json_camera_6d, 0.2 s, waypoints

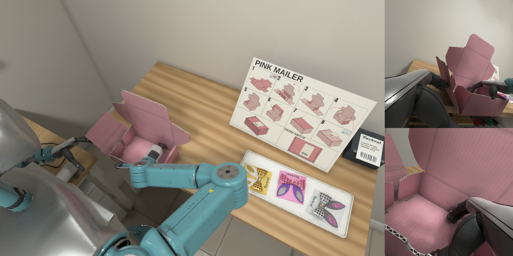R -162 127 952, -20 38 90, 45 -79 43, 73, tips 16 2 124, 21 90 126, 5 90 125. L -398 106 928, 89 45 7, -40 85 -34, 96, tips 15 12 123, 21 -102 125, 4 -106 126. Base. Camera 873, -6 -55 -83
{"right": {"position": [-0.162, 0.127, 0.952], "rotation": [-0.872, -0.489, 0.012, 0.446, -0.786, 0.429], "gripper": 0.073, "thumb": [0.016, 0.002, 0.124], "index": [0.021, 0.090, 0.126], "middle": [0.005, 0.090, 0.125]}, "left": {"position": [-0.398, 0.106, 0.928], "rotation": [0.211, -0.280, -0.936, -0.398, 0.851, -0.344], "gripper": 0.096, "thumb": [0.015, 0.012, 0.123], "index": [0.021, -0.102, 0.125], "middle": [0.004, -0.106, 0.126]}, "base": [0.000, 0.000, 0.000]}

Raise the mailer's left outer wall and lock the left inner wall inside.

{"right": {"position": [-0.162, 0.135, 0.963], "rotation": [-0.875, -0.484, 0.018, 0.445, -0.790, 0.422], "gripper": 0.071, "thumb": [0.015, 0.005, 0.124], "index": [0.021, 0.090, 0.126], "middle": [0.004, 0.089, 0.125]}, "left": {"position": [-0.399, 0.098, 0.931], "rotation": [0.200, -0.121, -0.972, -0.462, 0.864, -0.202], "gripper": 0.096, "thumb": [0.015, 0.012, 0.123], "index": [0.022, -0.101, 0.125], "middle": [0.004, -0.106, 0.126]}, "base": [0.000, 0.000, 0.000]}
